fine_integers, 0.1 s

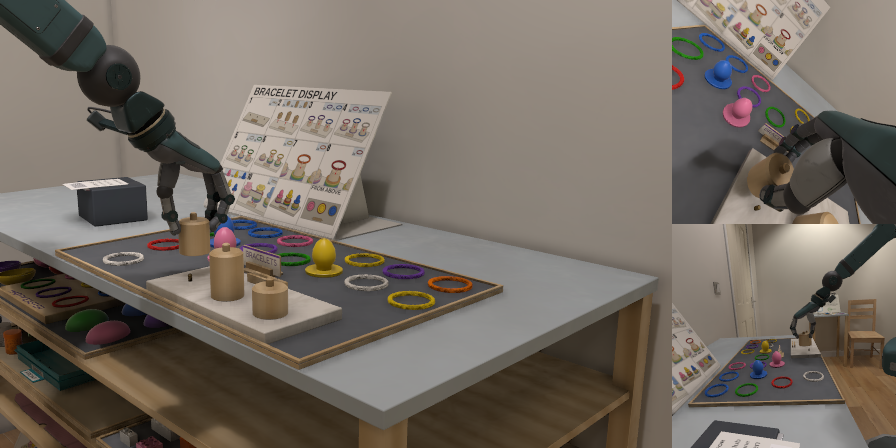R 422 243 900, 0 0 -100, 85 52 0, 37, tips 15 20 124, 24 71 125, 7 72 125. Base. Camera 551 -781 1135, 7 97 -23, 100 -7 0
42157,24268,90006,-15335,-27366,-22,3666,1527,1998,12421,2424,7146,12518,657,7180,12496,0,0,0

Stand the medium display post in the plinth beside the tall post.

43681,22397,89396,-15929,-27026,-22,2181,1629,3904,11930,2289,6180,12322,635,6237,12187,1,0,-5
